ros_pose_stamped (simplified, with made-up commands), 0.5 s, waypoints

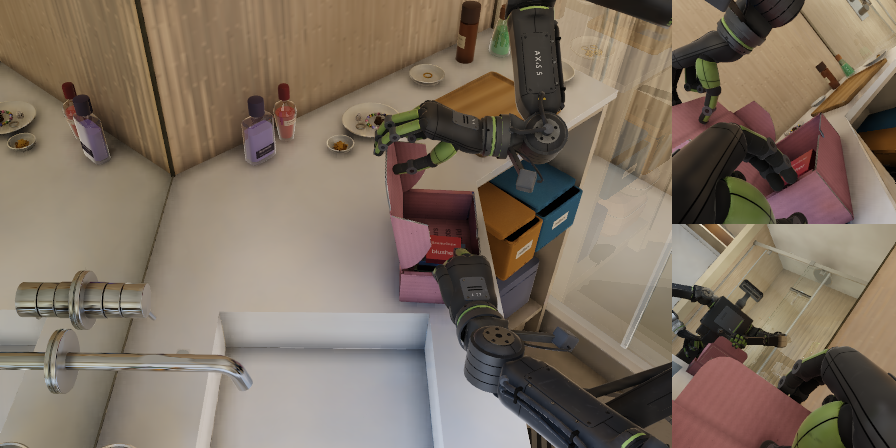R 529 -21 1062, 79 7 -61, 61 6 79, 33, tips 15 23 124, 24 71 125, 6 70 126, -10 40 66, -22 39 59. L 398 85 913, 16 -59 -79, -19 77 -61, 27, tips 15 -26 124, 23 -67 125, 6 -68 125, -10 -40 66, -21 -39 60. Base. Camera 456 831 1715, 13 -72 -68, -98 -18 0
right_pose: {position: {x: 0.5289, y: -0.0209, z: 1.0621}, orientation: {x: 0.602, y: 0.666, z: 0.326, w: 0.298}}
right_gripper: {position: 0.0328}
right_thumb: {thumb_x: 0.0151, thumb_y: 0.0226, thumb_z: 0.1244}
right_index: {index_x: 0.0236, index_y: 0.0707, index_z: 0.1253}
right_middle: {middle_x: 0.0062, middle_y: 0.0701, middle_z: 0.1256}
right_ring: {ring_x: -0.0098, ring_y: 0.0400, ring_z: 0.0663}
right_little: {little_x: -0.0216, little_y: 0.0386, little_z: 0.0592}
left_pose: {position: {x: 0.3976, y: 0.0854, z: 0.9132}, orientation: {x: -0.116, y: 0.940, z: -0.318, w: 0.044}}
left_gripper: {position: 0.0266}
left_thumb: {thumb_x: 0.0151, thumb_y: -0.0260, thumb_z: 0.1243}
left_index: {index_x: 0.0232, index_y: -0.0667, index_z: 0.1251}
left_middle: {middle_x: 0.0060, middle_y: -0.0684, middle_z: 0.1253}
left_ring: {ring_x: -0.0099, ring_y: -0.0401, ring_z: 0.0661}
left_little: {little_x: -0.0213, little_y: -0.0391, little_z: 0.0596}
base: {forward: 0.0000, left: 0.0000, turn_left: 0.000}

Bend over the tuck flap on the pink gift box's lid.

right_pose: {position: {x: 0.5295, y: -0.0207, z: 1.0616}, orientation: {x: 0.604, y: 0.667, z: 0.322, w: 0.295}}
right_gripper: {position: 0.0092}
right_thumb: {thumb_x: 0.0151, thumb_y: 0.0316, thumb_z: 0.1247}
right_index: {index_x: 0.0236, index_y: 0.0698, index_z: 0.1254}
right_middle: {middle_x: 0.0062, middle_y: 0.0586, middle_z: 0.1256}
right_ring: {ring_x: -0.0098, ring_y: 0.0401, ring_z: 0.0664}
right_little: {little_x: -0.0214, little_y: 0.0385, little_z: 0.0591}
left_pose: {position: {x: 0.3976, y: 0.0862, z: 0.9030}, orientation: {x: -0.119, y: 0.943, z: -0.308, w: 0.040}}
left_gripper: {position: 0.0116}
left_thumb: {thumb_x: 0.0153, thumb_y: -0.0260, thumb_z: 0.1243}
left_index: {index_x: 0.0239, index_y: -0.0663, index_z: 0.1253}
left_middle: {middle_x: 0.0055, middle_y: -0.0594, middle_z: 0.1243}
left_ring: {ring_x: -0.0100, ring_y: -0.0402, ring_z: 0.0660}
left_little: {little_x: -0.0206, little_y: -0.0390, little_z: 0.0597}
base: {forward: 0.0001, left: 0.0000, turn_left: 0.001}
